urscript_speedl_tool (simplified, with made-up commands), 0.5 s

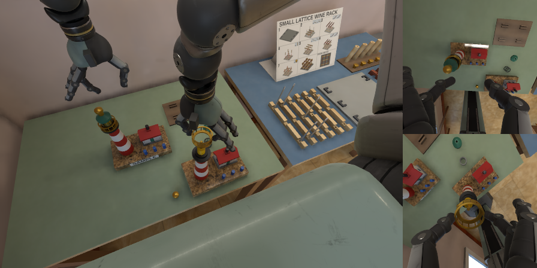R 3 412 264, 4 100 0, 96 -4 -27, 53, tips 0 -36 145, 23 84 142, 0 34 147, -23 85 142. L -260 366 398, -1 100 0, 93 1 36, 55, tips 0 37 145, 23 -102 129, 0 -36 147, -23 -103 129. Base. Head -21 57. Camera 1531, 0 84 54, 100 0 0

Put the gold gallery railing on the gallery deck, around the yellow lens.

right: speedl(in_tool([-0.003, -0.004, 0.114, 0.00, 0.02, -0.02]), a=5)
right: rq_move(178)
right: set_thumb([0.000, 0.005, -0.001])
right: set_index([0.000, 0.005, -0.004])
right: set_middle([0.000, -0.007, -0.002])
right: set_ring([0.000, 0.005, -0.005])
left: speedl(in_tool([0.001, 0.001, 0.000, 0.00, 0.00, 0.00]), a=5)
left: rq_move(142)
left: set_thumb([0.000, 0.000, 0.000])
left: set_index([0.000, 0.000, 0.000])
left: set_middle([0.000, 0.000, 0.000])
left: set_ring([0.000, 0.000, 0.000])
set_base([0.000, 0.000, 0.000])
set_head([0.00, 0.00])
